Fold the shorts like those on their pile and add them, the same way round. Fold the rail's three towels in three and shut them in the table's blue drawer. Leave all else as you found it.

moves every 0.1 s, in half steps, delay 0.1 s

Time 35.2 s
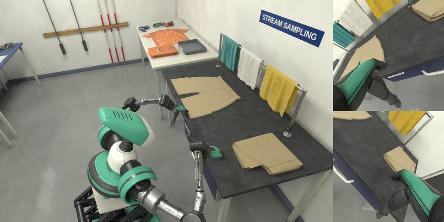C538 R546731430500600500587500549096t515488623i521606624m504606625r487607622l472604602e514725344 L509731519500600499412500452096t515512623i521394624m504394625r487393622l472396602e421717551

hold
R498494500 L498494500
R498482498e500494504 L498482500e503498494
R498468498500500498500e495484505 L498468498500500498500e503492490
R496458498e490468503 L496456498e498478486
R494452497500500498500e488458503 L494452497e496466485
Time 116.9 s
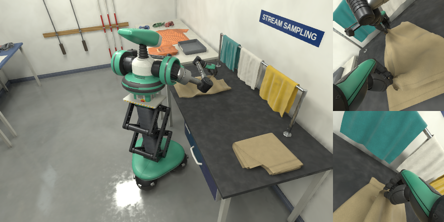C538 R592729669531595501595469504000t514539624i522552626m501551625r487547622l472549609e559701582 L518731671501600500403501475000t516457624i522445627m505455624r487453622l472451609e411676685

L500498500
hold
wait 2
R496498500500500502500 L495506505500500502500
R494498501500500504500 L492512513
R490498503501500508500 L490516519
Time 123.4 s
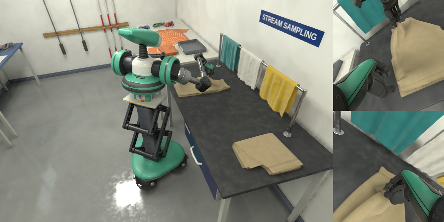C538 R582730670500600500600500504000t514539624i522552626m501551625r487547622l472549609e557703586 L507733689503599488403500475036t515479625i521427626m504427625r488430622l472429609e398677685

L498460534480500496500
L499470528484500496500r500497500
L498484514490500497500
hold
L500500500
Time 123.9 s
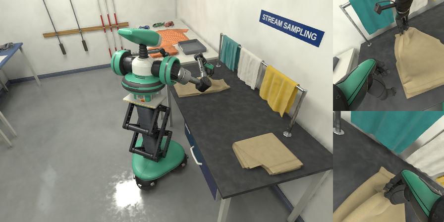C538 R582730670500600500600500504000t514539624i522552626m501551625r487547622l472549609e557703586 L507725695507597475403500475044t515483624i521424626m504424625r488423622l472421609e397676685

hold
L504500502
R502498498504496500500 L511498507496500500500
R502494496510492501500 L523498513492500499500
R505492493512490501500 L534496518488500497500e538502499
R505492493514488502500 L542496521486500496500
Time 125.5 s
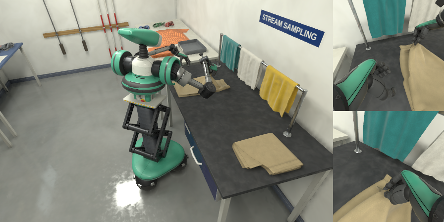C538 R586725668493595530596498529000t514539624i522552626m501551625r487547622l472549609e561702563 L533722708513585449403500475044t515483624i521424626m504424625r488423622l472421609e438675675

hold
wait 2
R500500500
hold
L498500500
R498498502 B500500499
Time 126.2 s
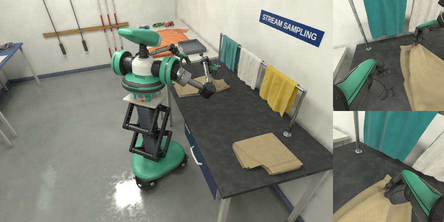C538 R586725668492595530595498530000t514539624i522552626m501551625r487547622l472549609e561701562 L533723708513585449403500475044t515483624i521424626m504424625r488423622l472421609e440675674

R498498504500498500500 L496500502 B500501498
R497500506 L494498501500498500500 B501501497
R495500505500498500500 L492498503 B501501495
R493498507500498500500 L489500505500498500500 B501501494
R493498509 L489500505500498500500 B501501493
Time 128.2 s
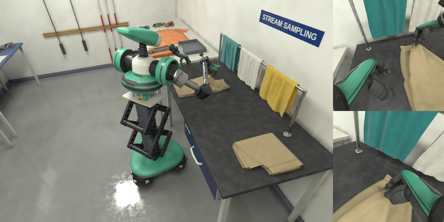C538 R586725668492595530595498530000t514539624i522552626m501551625r487547622l472549609e554705564 L533723708513585449403500475044t515483624i521424626m504424625r488423622l472421609e426679693

R480500530500492500500 L466500514500492500500 B503505479
R480498530500492500500e501498522 L466500514498492500500 B504505478
R478498532500492500500e501496522 L466498514498492500500 B504505477
R478500532500490500500 L466500514500490500500 B504505477
R478500532500490500500 L464498514500490500500 B504505477
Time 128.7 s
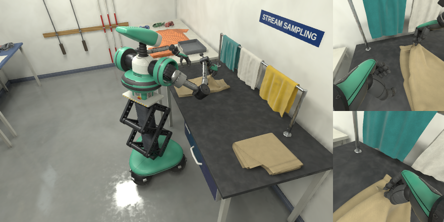C538 R586725667492595530596498529000t514539624i522552626m501551625r487547622l472549609e551705564 L533723708513585449403500475044t515483624i521424626m504424625r488423622l472421609e423680700

R476498533500490500500 L462500514500492500500e456492511 B504505476
R478498534502490500500 L462500516500492500500 B504506475
R478500536502490500500 L462498517500490500500 B504506475
R476498535500490500500 L462500517500490500500 B505506475
R476498535500490500500 L460500515500490500500 B505505475
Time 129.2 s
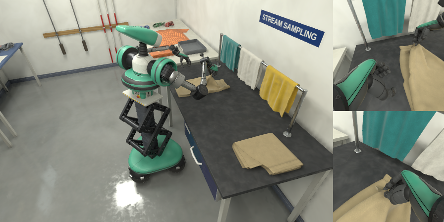C538 R586725667492595530596498529000t514539624i522552626m501551625r487547622l472549609e547706565 L533723708513585449403500475044t515483624i521424626m504424625r488423622l472421609e421679708

R476500535500490500500 L462500516500490502500 B504506474
R476500535500490500500 L462498517500490502500 B504506474
R476498535500490500500 L460498515500492500500 B505506474
R475498537500490500500 L458500517498490500500 B505505474
R475500537500490500500 L460500517498490500500 B504505474
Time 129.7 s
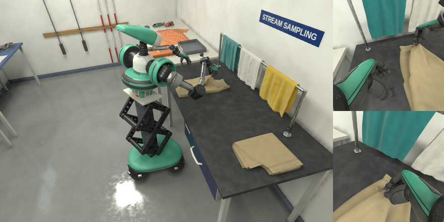C538 R586725667492595530596498529000t514539624i522552626m501551625r487547622l472549609e543706566 L534722708513585449403500475044t515483624i521424626m504424625r488423622l472421609e420678716

R476498535502490500500 L460498515500490500500 B504506473
R474498535502490500500 L460498515500490500500 B504506473
R476498535500490500500 L460500517500490500500 B504506474
R475500537500490500500 L460500517500490500500 B505506475
R478500536500490500500 L462498517500490500500 B505506474
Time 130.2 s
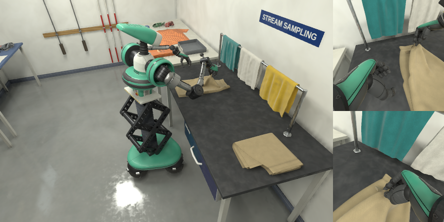C538 R586725666493595530596498529000t514539624i522552626m501551625r487547622l472549609e539706567 L534723707513585449403500475044t515483624i521424626m504424625r488423622l472421609e419677722

R478500536500490500500e502494520 L462500517500492500500 B504505474
R478498534500490500500 L462500516500492500500 B504505475
R476496533500490500500 L462498514500490500500 B504506475
R476498533500490500500 L462498516500490502500 B504506475
R478500536500490500500 L462500517500492502500 B504505476
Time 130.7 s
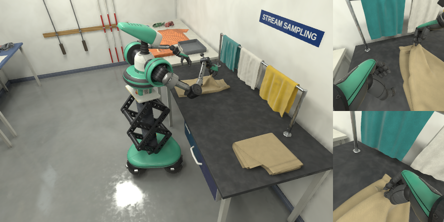C538 R587725666493595530596499528000t514539624i522552626m501551625r487547622l472549609e536705568 L534722707513585449403500476044t515483624i521424626m504424625r488423622l472421609e420674729

R478500534500490500500 L464500516500492500500 B505505477
R480500530502490500500 L466500514500492500500 B504505477
R480498530502492500500 L466500514498492500500 B504505477
R480498530500492500500 L466498514498492500500 B503505478
R480498530500492500500 L466498514500492500500 B504505479
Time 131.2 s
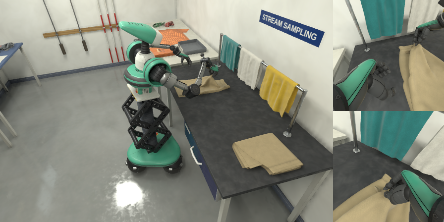C538 R587725665492595530596499528000t514539624i522552626m501551625r487547622l472549609e533705569 L535723707512585449403500477044t515483624i521424626m504424625r488423622l472421609e421670733

R480500528500492500500 L468500514500492500500 B503504480
R480500528500492500500 L470500513500492500500 B503504480
R483500526500492500500 L473500511500492500500 B503504481
R483498524500492500500 L473498511500492500500 B504504481
R485498526500494500500 L473500511500494502500 B503504483
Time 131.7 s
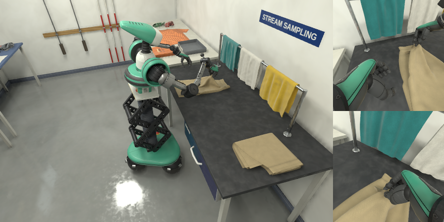C538 R587725665493595530596499528000t514539624i522552626m501551625r487547622l472549609e530705570 L535722707513585449403500476044t515483624i521424626m504424625r488423622l472421609e422667737

R485500524500494500500 L474500511500494502500 B503504483
R485498522500494500500 L476500511500494500500 B503504484
R485498520500494500500 L479498510500494500500 B502503485
R488500519500494500500 L479498508500496500500 B502503487
R488500517 L479498508500496500500 B502503487
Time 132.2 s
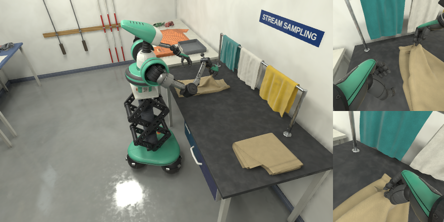C538 R587725665493595530596499528000t514539624i522552626m501551625r487547622l472549609e528704571 L535723707512585449403500476044t515483624i521424626m504424625r488423622l472421609e423663740

R490498515502496500500e503494504 L481500508500496500500 B502503488
R490498515500496500500 L485500508500496500500 B502502489
R490498513500496500500 L485498506500496500500 B502502490
R493500511500496500500 L487500505 B501502491
R495500509500496500500 L487500505500498500500 B501502492
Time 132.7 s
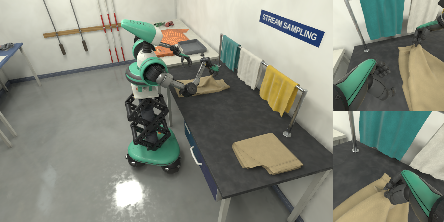C538 R587725665493595530596499527000t514539624i522552626m501551625r487547622l472549609e527703571 L535722706512585449403500477044t515483624i521424626m504424625r488423622l472421609e424660741

R493498509 L489500505500498500500 B501501493
R495498507500498500500 L491500505500498500500 B501501495
R495498505 L494500501500498500500 B501501496
R498498504500498500500 L494498501500498500500 B501501497
R498500504 B500501497
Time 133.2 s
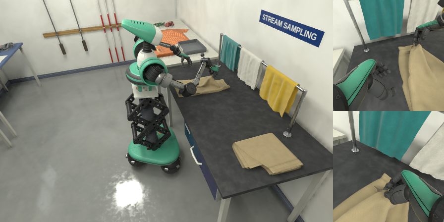C538 R587725664493595530596499527000t514539624i522552626m501551625r487547622l472549609e527703571 L535723706512585449403500477044t515483624i521424626m504424625r488423622l472421609e425659742

hold
hold
hold
hold
L524502499498498498500
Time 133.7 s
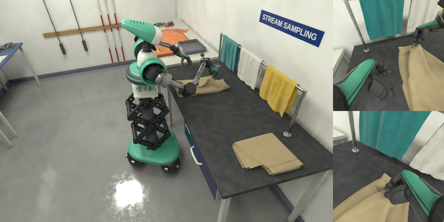C538 R587725664493595530596499527000t514539624i522552626m501551625r487547622l472549609e526703571 L535722706512585449403500477044t515483624i521424626m504424625r488423622l472421609e425658742

L548504500495498495500
L567508496493496493500
L577510493491494491500
L586514486491494491500
L591516481491494489500
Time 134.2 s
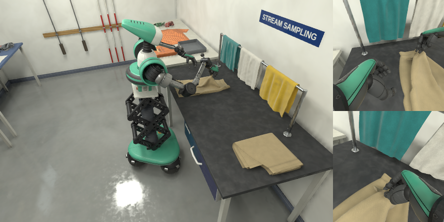C538 R587725664493595530596499527000t514539624i522552626m501551625r487547622l472549609e526703571 L550724705518581444403503474044t515483624i521424626m504424625r488423622l472421609e435665743

L592518475489492489500
L588520470489492489500
L585524464491492489500
L579526459493494491500
L570526454495494493500e566534474
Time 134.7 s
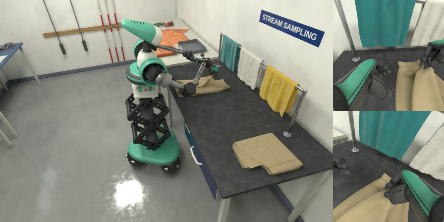C538 R587725664493595530596499527000t514539624i522552626m501551625r487547622l472549609e526703571 L574730697528574438406509468044t515483624i521424626m504424625r488423622l472421609e455677741

L562526453495494493500
L550522456497496494500
L539522462498496496500
L523512479498496496500
hold
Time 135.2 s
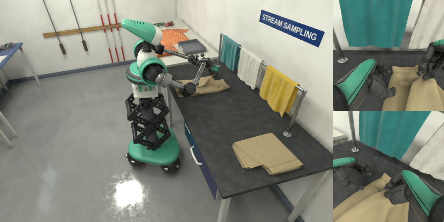C538 R587725664493595530596499527000t514539624i522552626m501551625r487547622l472549609e526703571 L587735686533570436407512465044t515483624i521424626m504424625r488423622l472421609e469686734

hold
hold
hold
L503504492
L504508484
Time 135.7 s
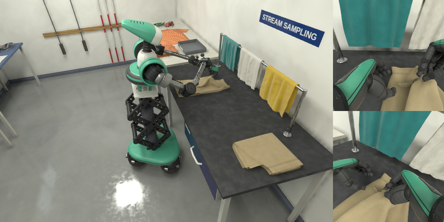C538 R587725664493595530596499527000t514539624i522552626m501551625r487547622l472549609e526703571 L588736685534569436407512464044t515483624i521424626m504424625r488423622l472421609e470687733

L505514476
L505516472502500500500
L506518468
L508516471
L505516474
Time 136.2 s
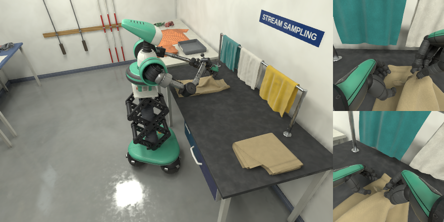C538 R587725664493595530596499527000t514539624i522552626m501551625r487547622l472549609e526703571 L589740679534570437407512464044t515483624i521424626m504424625r488423622l472421609e472692730

L504510480
L501506490
L500500496
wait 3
Lt500497500i500503500m500503500r500503500l500502500
Lt500495500i500506500m500505500r500505500l500505500
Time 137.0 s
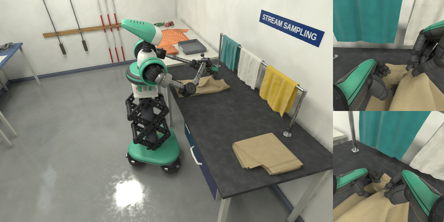C538 R587725664493595530596499527000t514539624i522552626m501551625r487547622l472549609e526703571 L590742675534570437407512464044t515483624i521424626m504424625r488423622l472421609e473695727

L500500500m500505500r500505500
Lt500496500i500506500m500505500r500505500l500505500
Lt500496500i500506500m500505500r500505500l500505500
Li500506500m500505500r500505500l500505500
Lt500496500i500506500m500505500r500505500l500505500
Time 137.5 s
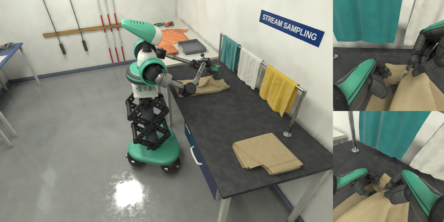C538 R587725664493595530596499527000t514539624i522552626m501551625r487547622l472549609e526703571 L590742675534570437407512464028t515476624i521433626m504432625r488431622l472429609e473695727

Lt500496500i500506500m500505500r500505500l500505500
Lt499496500i500506500m500505500r500505500l501506500
Lt499496500i500506500m500505500r500505500l501506500
Lt500496500i500506500m500505500r500505500l500506500
Lt500496500i500506500m500505500r500505500l500505500
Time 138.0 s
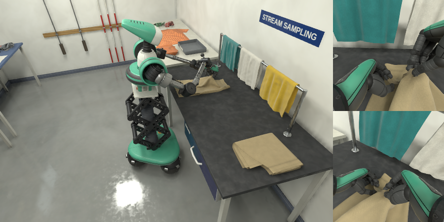C538 R587725664493595530596499527000t514539624i522552626m501551625r487547622l472549609e526703571 L590742675534570437407512464014t515470624i521443626m504440626r488439622l473438609e473695727

Lt500495500i500507499m500505500r500505500l500506500
Lt500495500i500507499m500505500r500505500l500506500
Lt500495500i500506499m500506500r500505500l500506500
Lt500495500m500506500r500505500l500506500
Lt500494500m500506500r500505500l500505500
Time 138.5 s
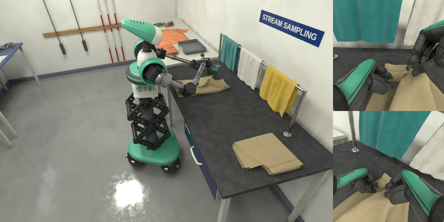C538 R587725664493595530596499527000t514539624i522552626m501551625r487547622l472549609e526703571 L590742675534570437407512464001t515465625i521450626m504448626r488447622l472447610e473695727

Lt500492500r500505500
Lt500495499i500502499m500501499
Lt502480493i499511496m500506497
Lt504466483i497520491m501510495
Lt506457475i496526487m501512494
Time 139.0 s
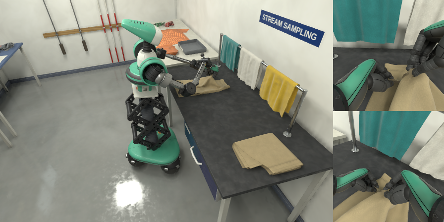C538 R587725664493595530596499527000t514539624i522552626m501551625r487547622l472549609e526703571 L590742675534570437407512464000t514461625i522449626m504455624r488453622l472451610e473695727

Lm501508495
Li495526486
hold
Li495527486
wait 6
R500500502502500500500 L506498503
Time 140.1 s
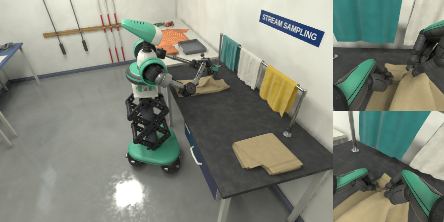C538 R587725664493595530596499527000t514539624i522552626m501551625r487547622l472549609e526703571 L590742675534570437407512464000t515456624i523447626m505457623r488453622l472451610e473695727

R499504506506500503500 L511498505
R499506508508502503500 L517496506
R499508510510502503500 L519498506
R499510512510502503500 L521498507
R499512512512502503500 L523498509
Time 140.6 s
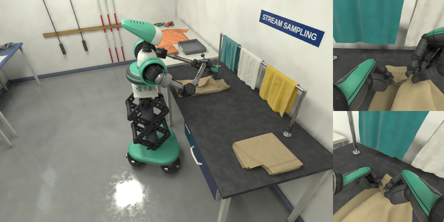C538 R587726666491593536596499527000t514539624i522552626m501551625r487547622l472549609e525704571 L594741677534570437407512464000t515456623i523446627m505457623r488453622l472451610e476694726

R499514512512502503500 L527498509
R500516514512502503500 L527496509t506464478e529478493
R500518514512502503500 L529496508e529478491
R500518514512502503500 L529498510e527484489
R500520514512502503500 L527502507e526492485
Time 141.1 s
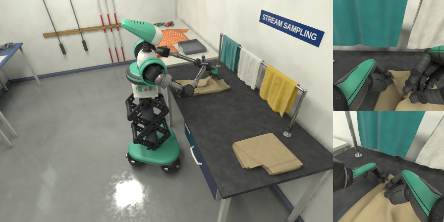C538 R587731670489589545597500525000t514539624i522552626m501551625r487547622l472549609e523707572 L601741679534570437407512464000t515455623i523446627m505458623r488453622l472451610e482690724

R500522514510502503500 L527502507500500500500
R498522514510500501500 L528502505
R498522514508500501500m504488494 L528502505
R497522512508500503500 L526502505
R497522512508500503500m502485492 L525502507
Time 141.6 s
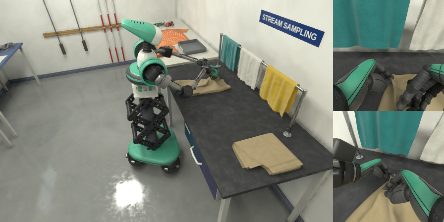C538 R588736674488584552597499524000t514542623i522555627m506555627r487547622l472549609e521710574 L607742680533570437407512465000t515455623i523446627m505458623r488453622l472451610e489689720

R495520511506498503500t506536478 L522502503
R493518511504498502500 L520500502
Ri496470486
hold
hold
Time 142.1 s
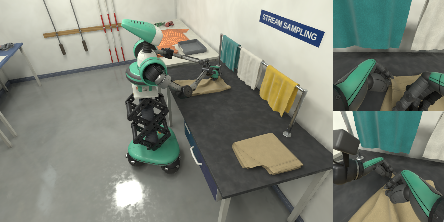C538 R589739676488582556597498523000t513545622i522557627m501557628r487547621l472549609e520711575 L610744680533570437407512465000t515455623i523447627m505458623r488453622l472451610e491691716

hold
R488506503500498504500
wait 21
R500500500500500500500
hold
hold
hold
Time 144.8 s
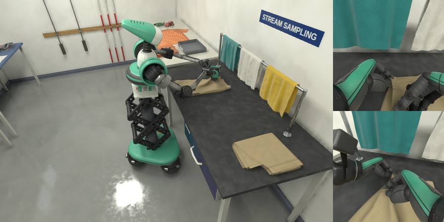C538 R590739676489582557597497523000t513544622i522557627m501556628r487547621l472549609e520711575 L611743681533570437407512465000t515455623i524447627m505459623r488453622l472451610e491691716

R500498500500500500500
hold
hold
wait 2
R500498500500500500500
hold
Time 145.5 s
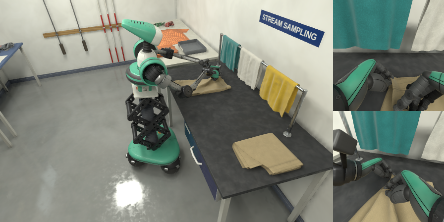C538 R591739676490582557597496522000t513544622i522556627m501555627r487547621l472549609e520710575 L611743681533570437407512465000t515455623i524446627m505459623r488453622l472451610e492691716

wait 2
Rt507534480
Rt506527485i497476489m504488493r500504501l499503500
Rt503505497i499496498m503501497r500511501l498512501
Rt502483501i499512499m501513499r500521501l498521501
Rt501476502i498515499m501516499r500523501l501520500
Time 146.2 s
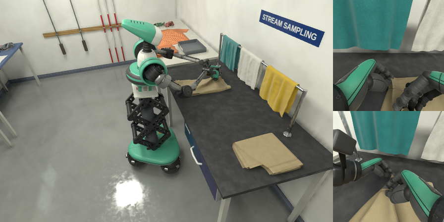C538 R591739676490582557597496522000t514544622i522559627m503558626r487554622l471557610e520710575 L611743681534570437407512465000t515455623i524446627m505459623r488453622l472451610e492691716

R498500500t501475502i499518498m502516499r500514499
Rt500488501i500508499m501507499r500506499l502506499
Rt500498500i500501499
Rm500499500
Rl500501500
hold
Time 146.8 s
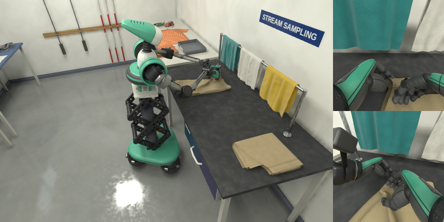C538 R591739676490582557597497522037t515521624i521573625m504573625r487572622l473575609e520710575 L611743681534570437407512464000t515455623i524446627m505459623r488453622l472451610e492691715

hold
R484496498498498504500 L502498500
R472492497495496507500 L504500500
R475486491493496507500 L506500501
R488480484494496503500 L508500503
R497476477494496501500 L508498501
